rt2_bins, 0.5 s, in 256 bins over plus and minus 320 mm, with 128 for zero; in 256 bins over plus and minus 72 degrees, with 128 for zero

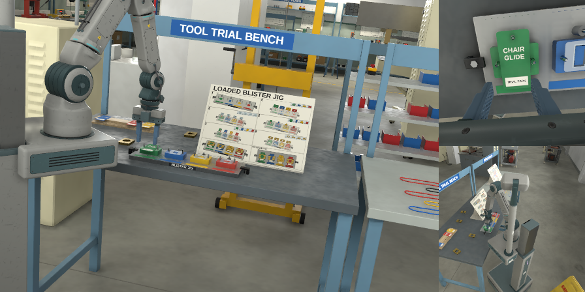R 398 48 912, 0 1 -100, 57 -82 -1, 53. Base. Camera -676 -1470 1423, 66 70 -26, 74 -66 11

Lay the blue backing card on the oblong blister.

0 137 177 134 128 128 128 126 128 128 128
